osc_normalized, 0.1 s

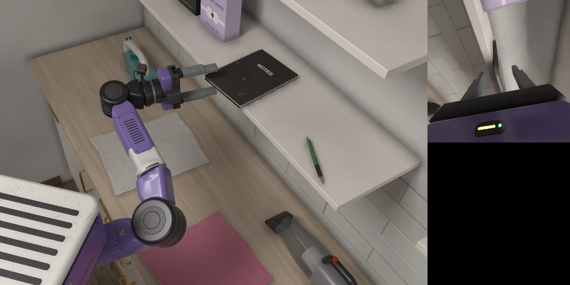R 857 -347 518, 56 -83 0, 0 0 100, 66. Camera -84 -554 1292, 67 14 -73, 24 -97 4

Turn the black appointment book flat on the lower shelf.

[0.000, -0.002, 0.004, 0.000, 0.000, 0.000, 0.52]
